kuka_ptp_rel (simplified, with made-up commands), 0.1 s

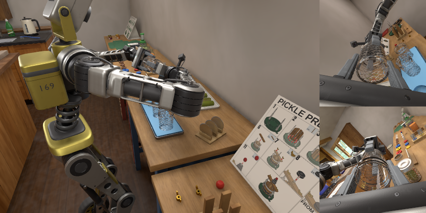R joints 78 54 -94 110 5 37 -80, 400 -19 1094, -3 100 2, 87 3 -50, 62. L joints 46 50 -54 112 -36 40 -136, 399 23 1094, 0 -100 0, -50 0 -87, 62. Torso joints 436. Base. Camera -88 -828 1413, 46 73 -50, 84 -55 -3

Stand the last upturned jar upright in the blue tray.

R: GRIP(52.4)
L: PTP_REL {A1 0.32, A2 0.11, A3 -0.25, A4 0.05, A5 -0.22, A6 -0.04, A7 0.34}
L: GRIP(88.2)
